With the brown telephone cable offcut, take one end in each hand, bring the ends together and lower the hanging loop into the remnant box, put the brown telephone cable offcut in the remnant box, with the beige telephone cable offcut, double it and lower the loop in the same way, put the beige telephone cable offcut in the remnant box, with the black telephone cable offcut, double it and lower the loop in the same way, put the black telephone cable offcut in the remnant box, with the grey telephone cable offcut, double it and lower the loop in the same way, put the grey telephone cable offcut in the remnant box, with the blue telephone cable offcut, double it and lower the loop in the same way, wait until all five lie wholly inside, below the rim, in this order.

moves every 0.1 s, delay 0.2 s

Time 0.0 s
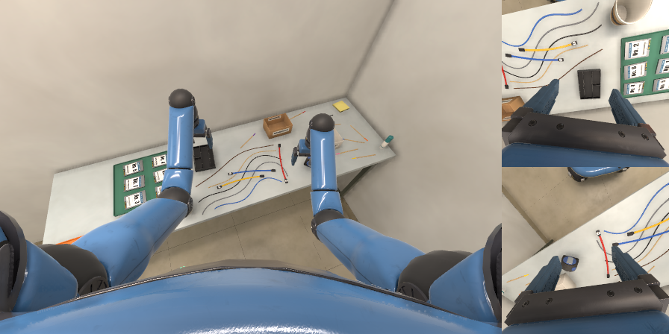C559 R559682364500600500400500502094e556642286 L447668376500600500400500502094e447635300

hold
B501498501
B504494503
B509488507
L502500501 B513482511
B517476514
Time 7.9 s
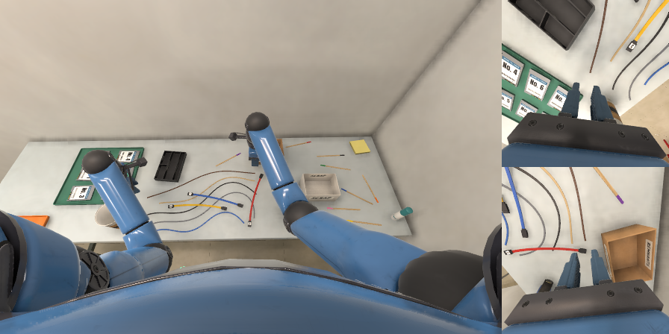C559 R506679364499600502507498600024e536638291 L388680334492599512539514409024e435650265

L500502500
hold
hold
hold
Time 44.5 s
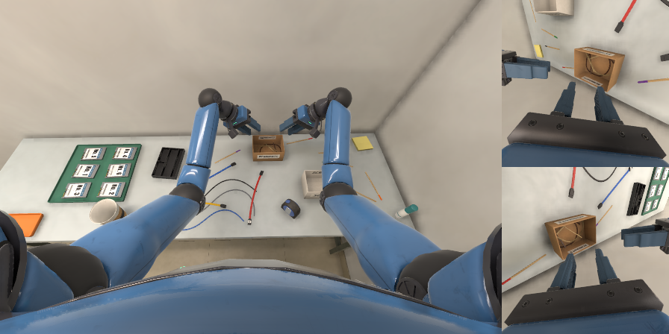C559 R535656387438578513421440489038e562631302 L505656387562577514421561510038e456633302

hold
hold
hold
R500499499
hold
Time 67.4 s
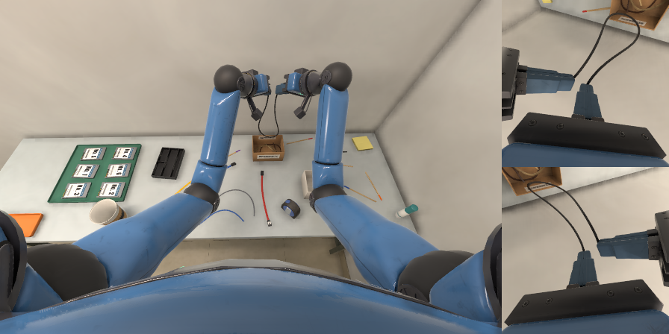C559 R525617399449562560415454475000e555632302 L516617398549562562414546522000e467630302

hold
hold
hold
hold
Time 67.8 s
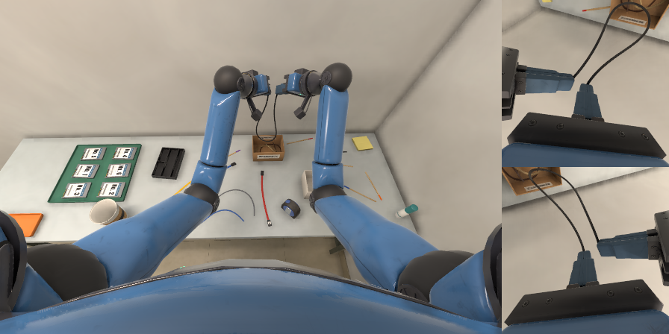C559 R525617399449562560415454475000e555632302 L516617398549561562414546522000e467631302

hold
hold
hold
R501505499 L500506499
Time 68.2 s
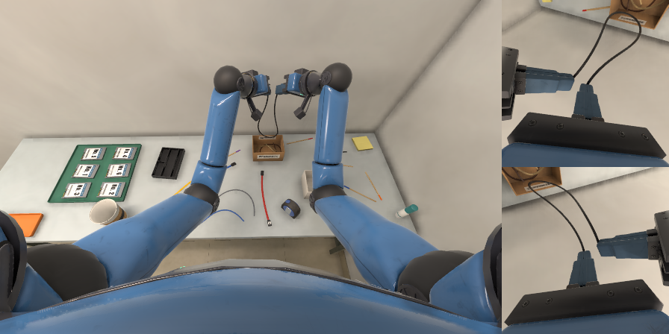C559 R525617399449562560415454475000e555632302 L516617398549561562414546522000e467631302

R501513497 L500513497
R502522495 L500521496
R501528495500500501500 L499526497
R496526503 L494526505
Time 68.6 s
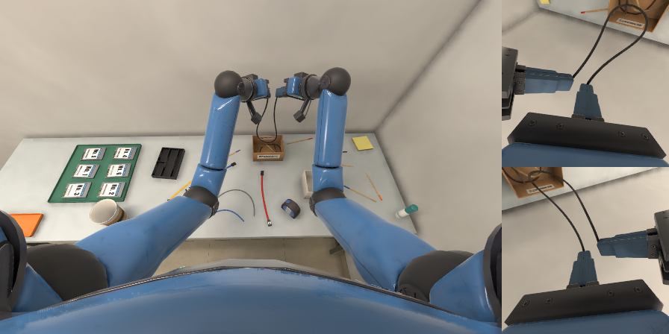C559 R525622397449562560415454475000e555634298 L516622397549561562414546522000e466633299

R490520513 L489521515500500499500
R484516522500501499500 L484516522
R483513525 L483513525499500498500
R490514520497501501500 L489514520497498496500
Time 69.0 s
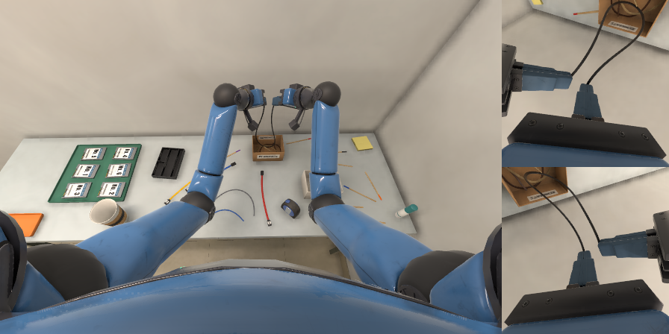C559 R521632403449561560415454475000e553635298 L512632402549561562414547522000e462634299

R500517512492501503500 L499517511494494494500
R513519503488501505500 L512520501489490492500
R522522496485501507500 L522522493486487489500
R525524493483501508500 L525524490485485488500
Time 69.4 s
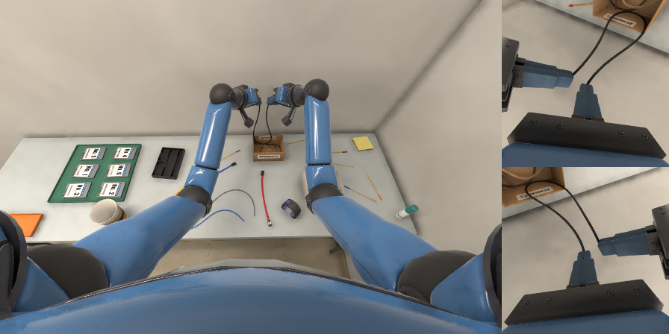C559 R521640408447566554417448482000e554631302 L512640408550563560418556510000e463633301

R525525493482501508500 L524525490485484488500
R524525494482500507500 L523525491485484488500
R523524493482500506500 L523525491485484488500
R521523493484501506500 L521524491486485489500
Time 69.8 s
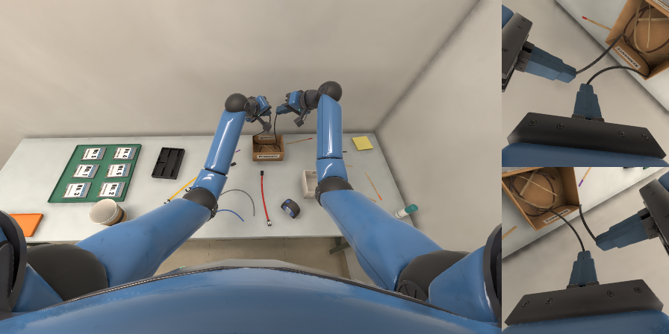C559 R533652405439571533424435501000e560627307 L523653403548568556434570473000e467633299

R516523492488502505500 L515523490489488491500
R501521490496503504500 L500520489497494495500
R485518488504504503500 L485518488505500500500
R475517487509504502500 L475516488509505502500
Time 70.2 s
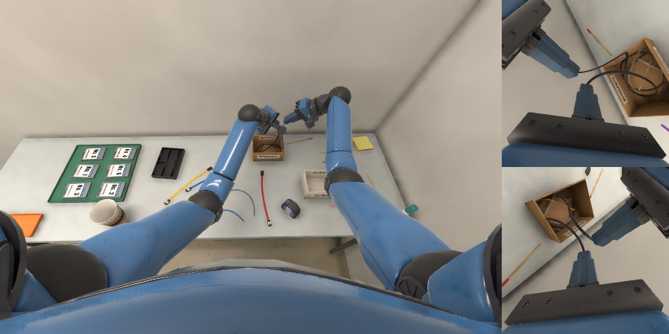C559 R536662401434570527430430512000e564626308 L526663399547569555446572457000e468635295

R471516486511505501500 L470516489511507503500
R471516486512505502500 L470517489512507504500
R475517486511504501500 L474517489511507505500
R485518486507502497500 L485517488506510508500
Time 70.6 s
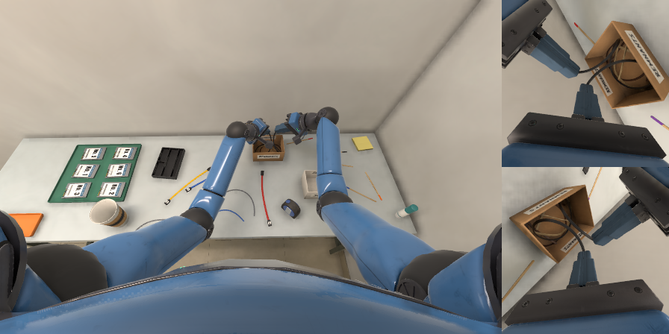C559 R526669397435564541432427506000e559638293 L516669395549562561440575472000e461643285

R496518485502500493500 L497518488500514510500
R506519487497498490500 L506519490495517512500
R510521490493496488500 L511521493491518512500
R507525499491493488500 L509525501489517511500
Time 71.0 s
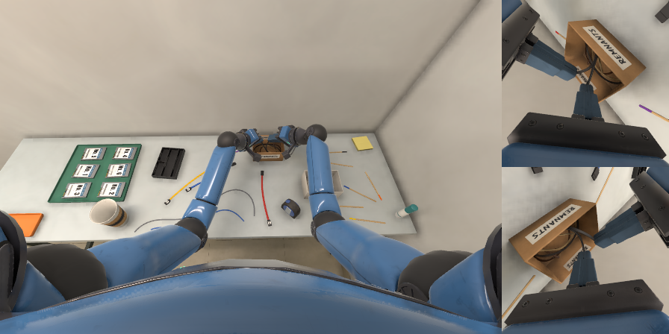C559 R524678390442570542424435503000e556643285 L514678390552570549424564489000e459644284

R503527508491491489500 L505527508490514509500
R501522510493492492500 L501521510492509506500
R500514507495494496500 L499514507495506504500
R500506502497497498500 L500506502498503502500
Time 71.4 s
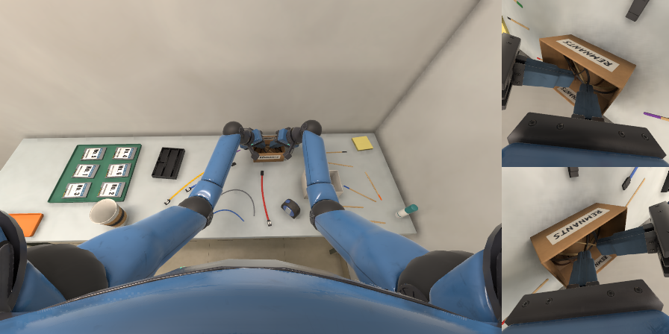C559 R525689392449582527415447501000e555637295 L516689392550581529416553496000e463635297

hold
L500498499
hold
hold
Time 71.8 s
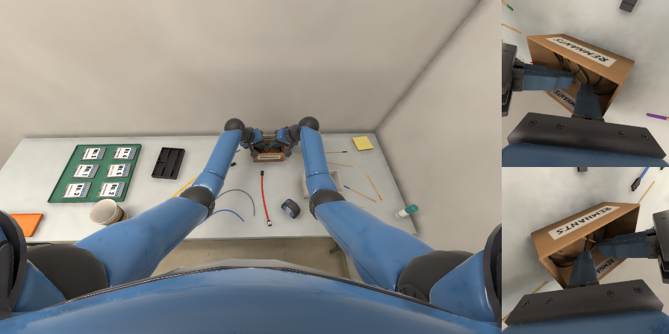C559 R525689393449583525415448500000e555635299 L515689393550582528415552497000e463633301

hold
R500500501
R500500501 L500500500
hold
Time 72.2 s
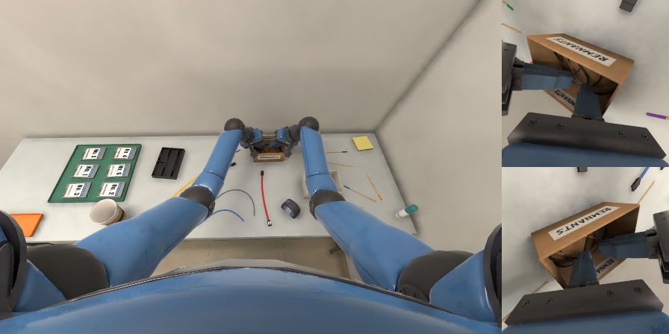C559 R525690393449583525415448500000e555635298 L515690393550582528415552497000e463633300

R500500500
hold
hold
hold
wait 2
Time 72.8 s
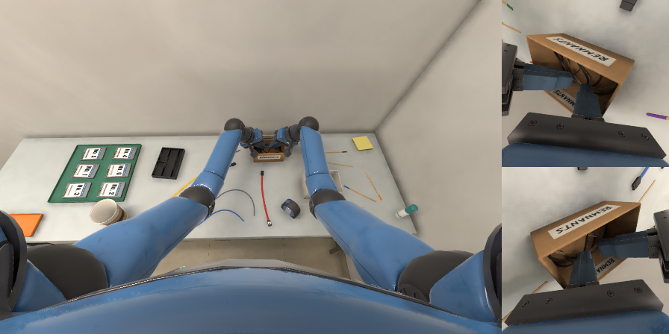C559 R525690393449583525415448500000e555634299 L515690393550582528415552497000e463633301

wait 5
R500500500500500500514 L501500500500500500514
R500500500500500500513 L501500500500500500513
R500499500 L500499500
hold
hold
hold
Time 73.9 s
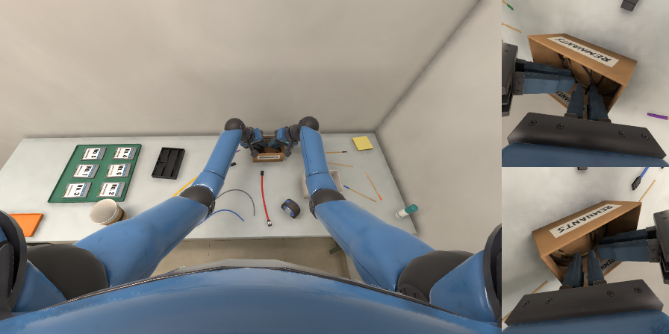C559 R525690393449583525415448500013e555634299 L516690393550582528415552497013e463633301

R500499499501499501500 L500499500
R500497499501499503500 L500497500500501497500
R501493500500498506500 L500493500500503494500
R501489500501496509500 L499489499501504491500
R501485500502495510506 L499485500501505489506
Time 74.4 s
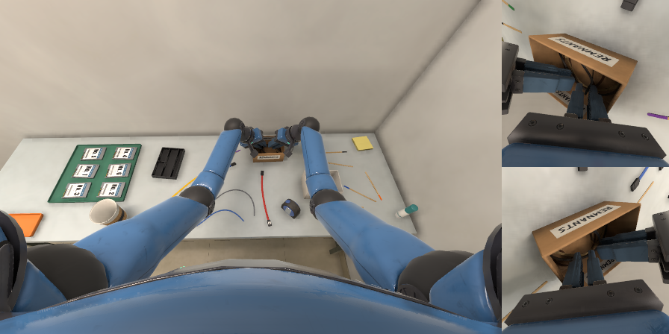C559 R525688393445580524417444498013e556634299 L516688393554580526417556499013e462633301

R501482499501495509500 L499483499501505491500
R503478500502495505514 L497479500502504495514
R505475500502497500500 L495475499502503501500
R507471498501498496513 L493470497501502504512
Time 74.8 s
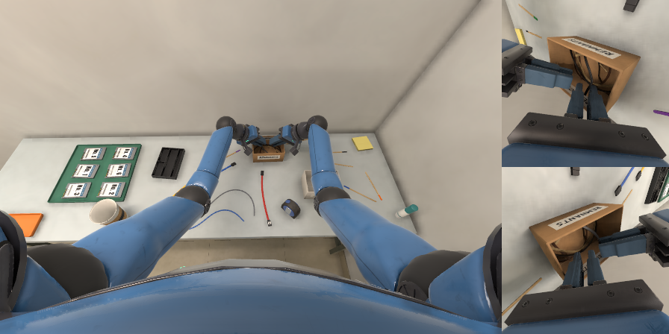C559 R526682393434572522425434492014e559633300 L515682393564573524425566504015e459633301

R510468494500498495500 L490467494500502505500
R513465490499497496500 L487466490498503504500
R516464487496496497500 L485465487496504502500
R515468488495496499504 L486468487495504501503
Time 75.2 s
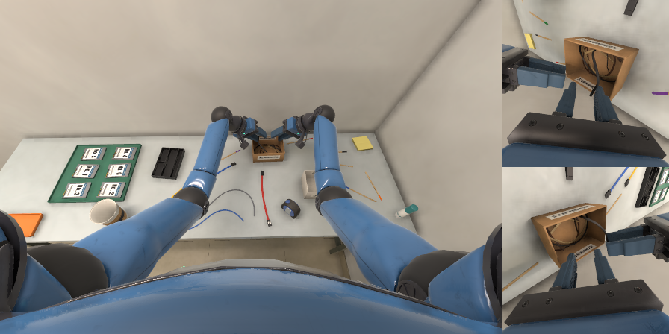C559 R530669391438575521422439488034e560633300 L511669391561576523421561508035e458634300

R511477491496497500500 L490476490496503501500
R506486494498498500500 L494486494498502500500
hold
hold
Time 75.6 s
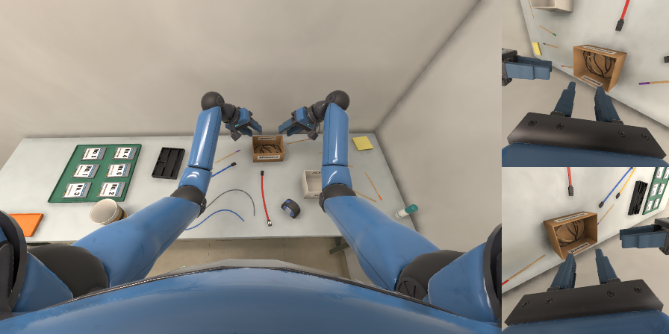C559 R535657386438577513421439487038e562632302 L506656386561578516421560508038e457633301

L500499500
hold
hold
R500499499
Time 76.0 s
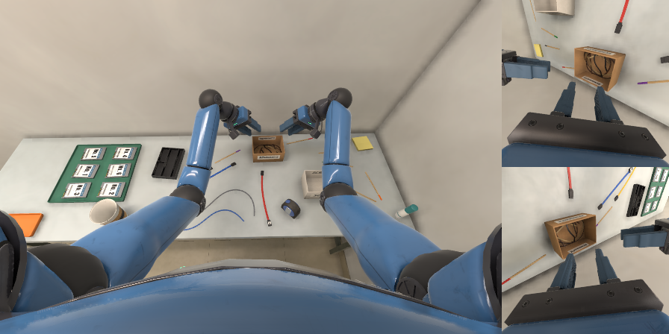C559 R535656386438577513421439487038e562631302 L506656386561578515421561509038e457633302

L500499499
R500499499
hold
L500500499
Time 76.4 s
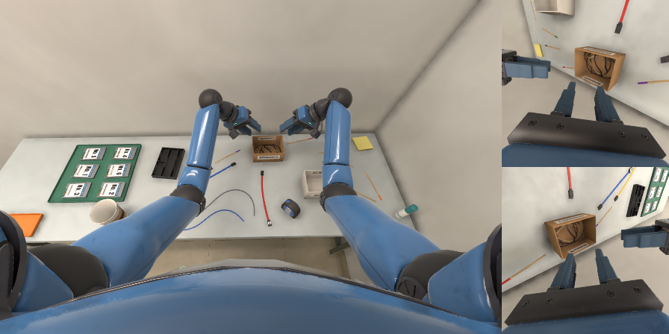C559 R535656386438577513421439487038e562632302 L506656386561578515421561509038e457633302

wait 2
B500506501
B500517504
B500529506
B500540509
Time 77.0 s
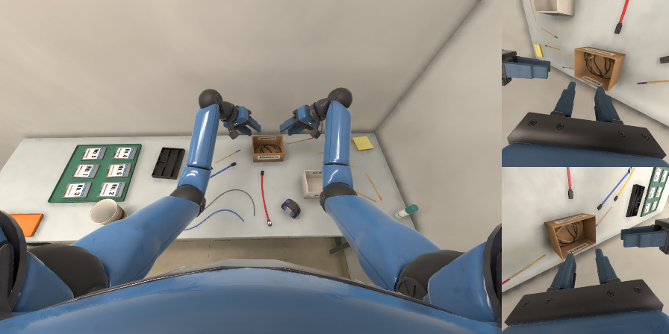C559 R535656386438577513422439487038e559632302 L505656386561578515421560509038e453633301

B500550511
B500556512
B500559513
B500559513
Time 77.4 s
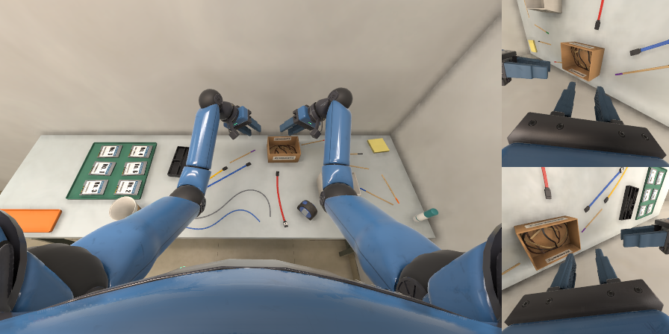C559 R535656386438577513421439487038e562632302 L506656386561578515421561509038e457633301

B500557512
B500551511
B500544510
B500535508
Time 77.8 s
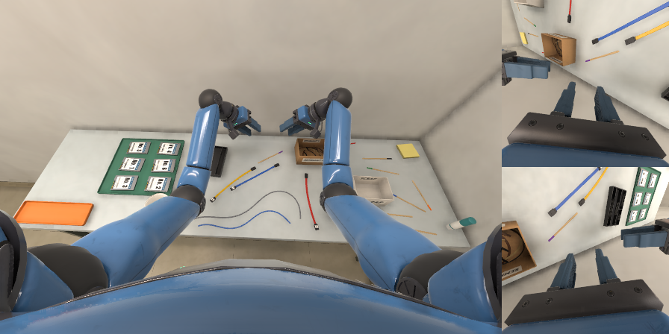C559 R536656386438578513421440487038e560632302 L506656386561577515421561509038e454633301

B500523506
B500510503
hold
hold
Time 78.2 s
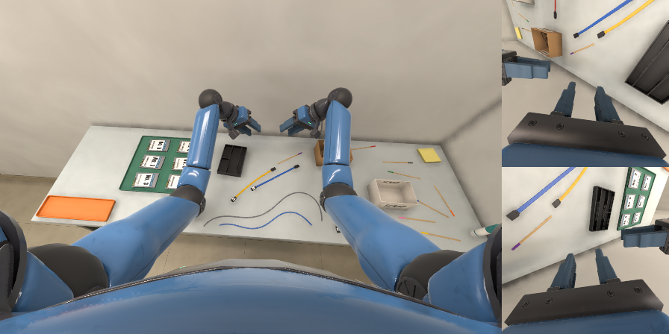C559 R536655386439578513421440487038e564632302 L506656386562577515421561509038e458633301

hold
hold
hold
hold
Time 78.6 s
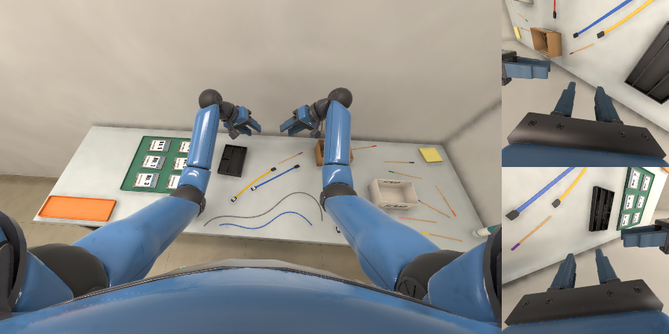C559 R535656386438577513422439487038e561632302 L505656386561578515421561509038e455633301

hold
hold
R502500497498502500500 L500500498499499500500
R503501494496505499500 L496501496497496501500
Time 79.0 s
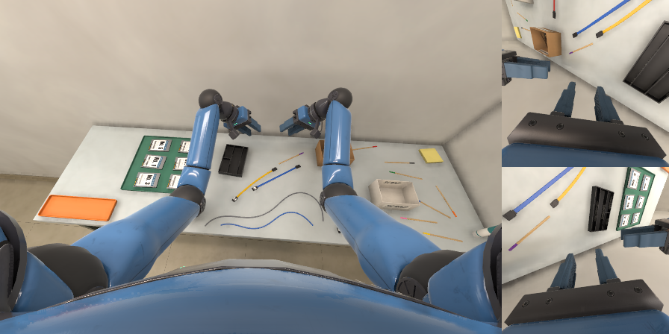C559 R535656386438578513421440487038e562632302 L506656386561577515421561509038e457633301

R504503489493510499500 L492502493494493501500
R506504484489514499500 L490503490492491502500
R508505480486518498500 L488504488490488503500
R510506479486521498500 L488505486489486503500
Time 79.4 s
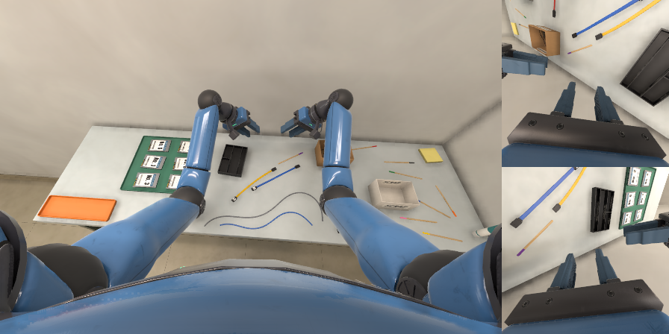C559 R537657382440579513420440501038e562634298 L503656383559579515420560499038e456635299

R511506478487522498500 L487505486489485503500
R511506477488522498500 L486505486489485503500
R510506477489523498500 L486505486489485503500
R509506477490523498500 L486506486490485503500
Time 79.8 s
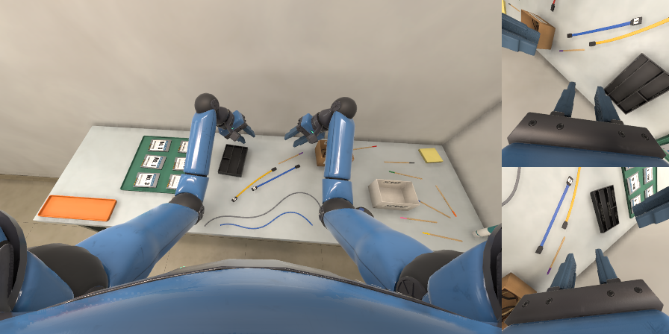C559 R541659373447584515425446538038e561640290 L498658378552584513421554472038e455638296

R509506477491523498500 L486505486490484503500
R510506478491524499497 L486505486490484503500
R511506478491525499500 L487505486491484503500
R511506477492524499500 L487505486492484504497
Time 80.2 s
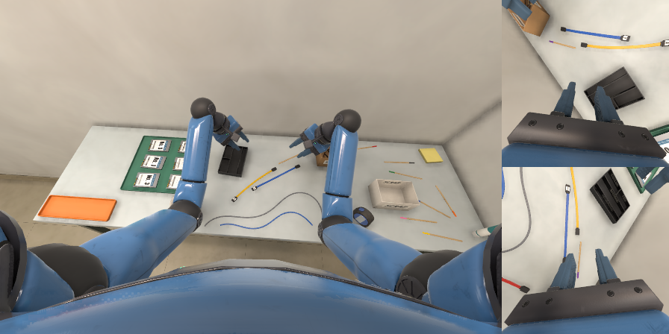C559 R546662362457588520447457573038e560645279 L491661371545589511430543443038e454640291

R510506477492524500500 L487505486493484504500
R510506478492525500500 L486505486494484503495
R510507478493525500500 L486505485494483503500
R510507477493525500496 L486505486495483503500
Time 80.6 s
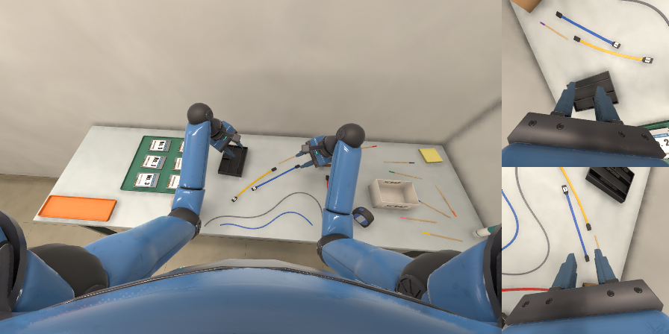C559 R551665352466591524479468592035e559649268 L485664365537592512445532423033e453643286

R510506477493524501500 L487505486496483502500
R510506478493524501500 L487506486496482502497
R510506478493525501500 L486506486497482503500
R510506477493526501497 L486505486497483503500
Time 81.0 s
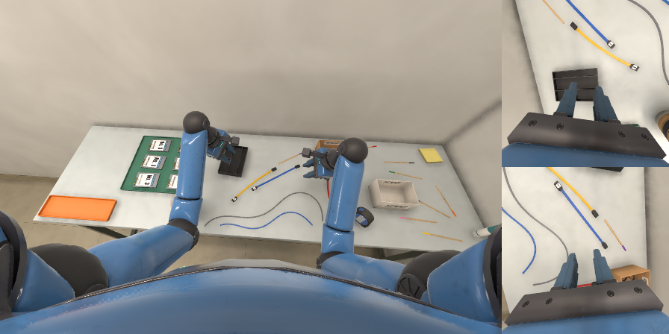C559 R555668343473593526511477597031e557651257 L479666359531594514464525410030e451646279

R510506477494525501500 L487505486497483502500
R510506478494525500500 L487505486497482502500
R510506478494525500500 L486505486497482502500
R510506477494525501497 L486505486498483502496
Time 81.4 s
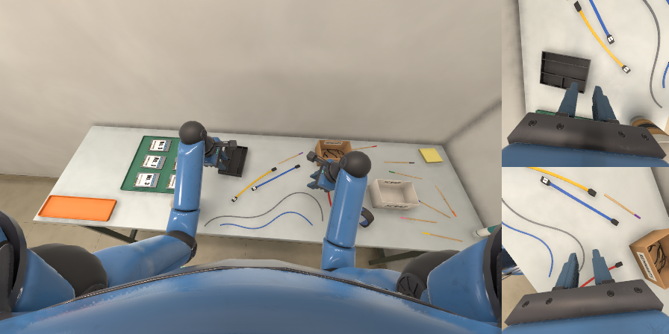C559 R559670333481595525548486587028e556652248 L473668353524596517489520403030e450649271

R510506477494526501500 L486506486498482502500
R510506478494526500500 L486505486498482502494
R511507478495526500500 L487505486498482502500
R511507477495526500500 L487505486498482502500
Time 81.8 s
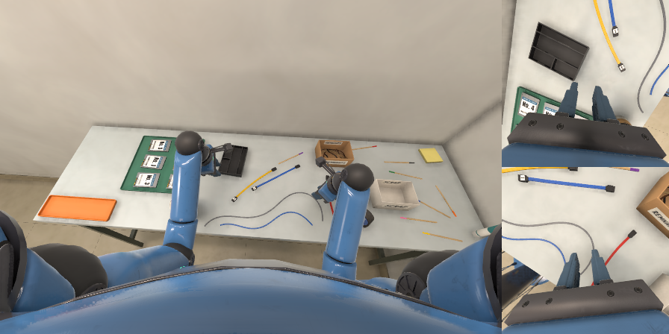C559 R564673323490597522578494562025e554652239 L467670347516597519516517403030e449650264

R510506477495526500500 L486505486498482502500
R509506478495525499500 L486505487498483502500
R509506480496523499500 L488505488498484502500
R508505483496520499500 L490504490499486501500
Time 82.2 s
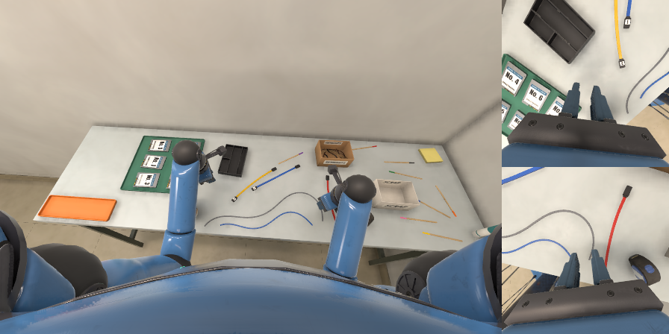C559 R568676313498598517596498527025e551651231 L461673341508598520542515410024e448651257

R506504488497514499500 L493503492499491501500
R503503493498508500500 L495501495499495501500
R501501497
R500500499500501500500 L500500500500499500500
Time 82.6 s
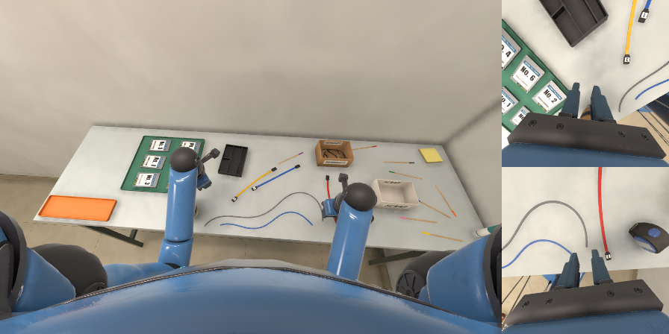C559 R572678306503599512600497501025e550650228 L457674337502598519557514419024e448652254

hold
hold
hold
hold
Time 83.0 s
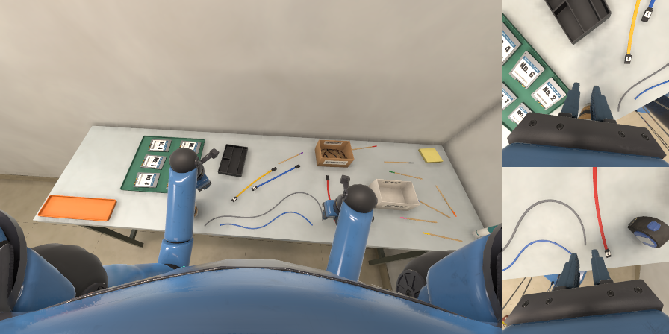C559 R572678306503599512600497499025e550650227 L457674336502598519558514420024e448652254

R501509502499500500500 L500500500
R501520503497499500500
R501530504494499501500
R501536505492500502500
R501532504493500502500
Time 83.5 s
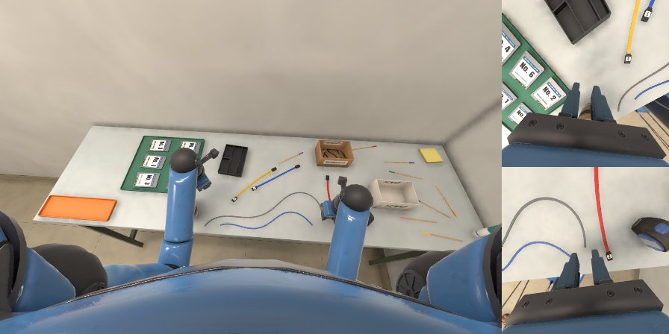C559 R572689307502600505600498500025e551650229 L457674336502598519558514420024e448652254

R501523503496500501500
R501513501
R500507499
hold
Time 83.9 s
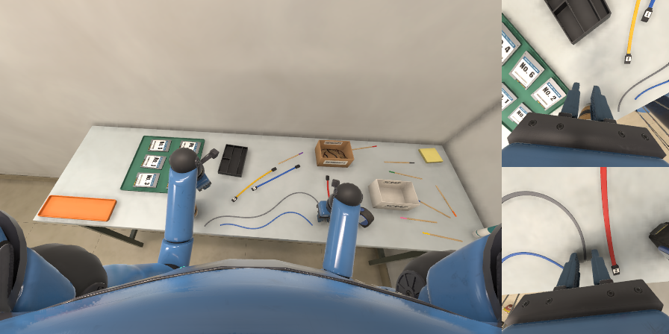C559 R572698308500600500600500500025e551651232 L457674336502598519558514420024e448652254

hold
hold
R500501500500500500475
hold
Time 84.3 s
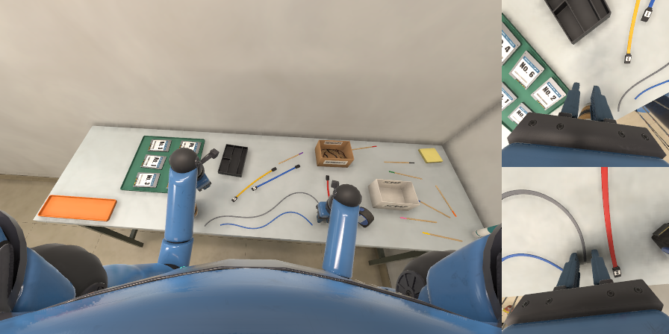C559 R572698308500600500600500500025e551651232 L457674336502598519558514420024e448652254

hold
hold
hold
hold
hold
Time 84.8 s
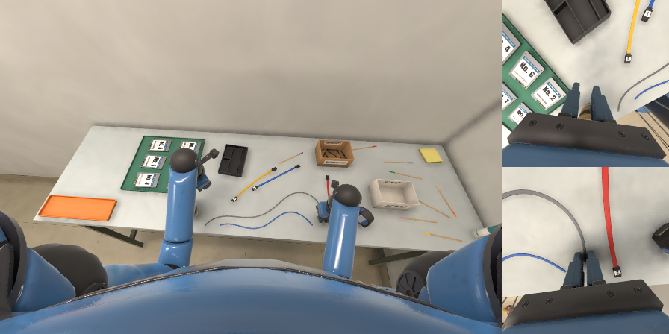C559 R572698308500600500600500500001e552651232 L457674336502598519558514420024e448652254

hold
R503498500500497500500
R504494500500494500500 L501500500
R505487501500488500500
